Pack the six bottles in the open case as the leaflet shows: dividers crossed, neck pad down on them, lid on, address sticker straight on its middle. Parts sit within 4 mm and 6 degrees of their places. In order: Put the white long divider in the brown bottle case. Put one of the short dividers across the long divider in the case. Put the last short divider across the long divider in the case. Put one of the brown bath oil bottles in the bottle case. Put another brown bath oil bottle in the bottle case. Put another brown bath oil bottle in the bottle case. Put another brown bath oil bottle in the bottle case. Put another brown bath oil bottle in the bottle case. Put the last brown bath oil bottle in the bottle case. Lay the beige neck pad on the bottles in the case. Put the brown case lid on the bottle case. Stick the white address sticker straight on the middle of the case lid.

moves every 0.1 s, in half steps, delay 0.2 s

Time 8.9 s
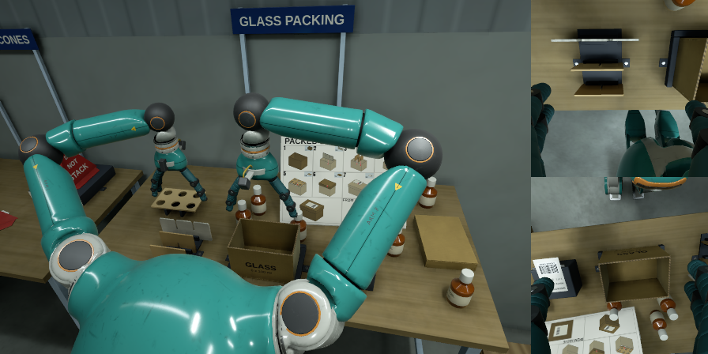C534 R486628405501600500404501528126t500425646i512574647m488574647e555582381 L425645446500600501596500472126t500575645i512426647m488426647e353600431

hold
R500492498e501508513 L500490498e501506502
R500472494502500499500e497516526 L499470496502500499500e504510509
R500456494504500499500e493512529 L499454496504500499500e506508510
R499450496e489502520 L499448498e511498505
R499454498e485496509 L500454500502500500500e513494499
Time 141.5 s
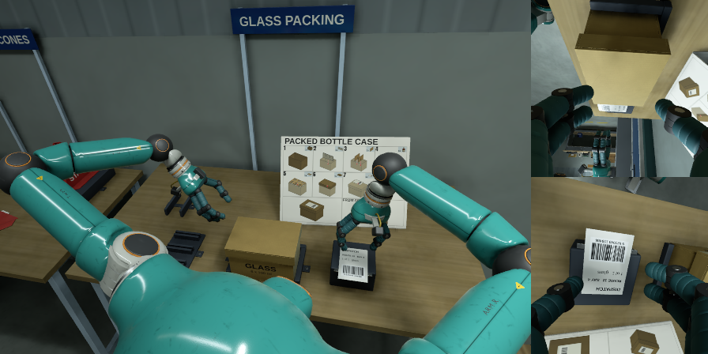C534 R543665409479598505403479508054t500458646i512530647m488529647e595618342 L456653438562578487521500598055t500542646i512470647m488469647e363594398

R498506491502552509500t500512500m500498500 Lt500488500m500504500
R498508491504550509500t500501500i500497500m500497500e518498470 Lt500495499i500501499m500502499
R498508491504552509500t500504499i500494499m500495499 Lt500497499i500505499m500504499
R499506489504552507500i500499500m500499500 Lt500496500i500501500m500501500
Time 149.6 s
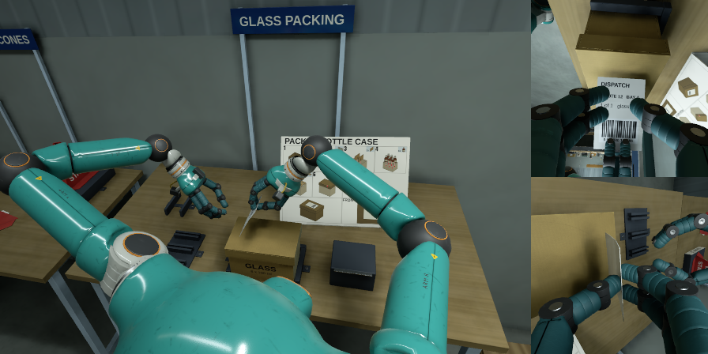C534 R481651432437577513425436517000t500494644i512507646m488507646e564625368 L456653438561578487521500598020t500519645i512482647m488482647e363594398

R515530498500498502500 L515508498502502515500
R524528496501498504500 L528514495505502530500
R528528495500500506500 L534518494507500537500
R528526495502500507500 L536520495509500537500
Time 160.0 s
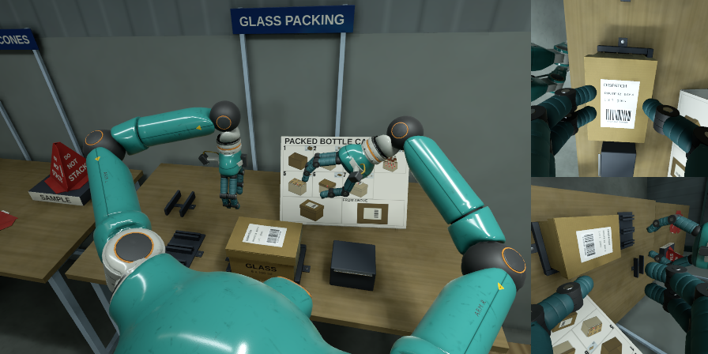C534 R519628424425565515437424514050t500465645i512533647m488533647e587623352 L467642436500600499522501598045t500532645i512470647m488469647e394598429

done
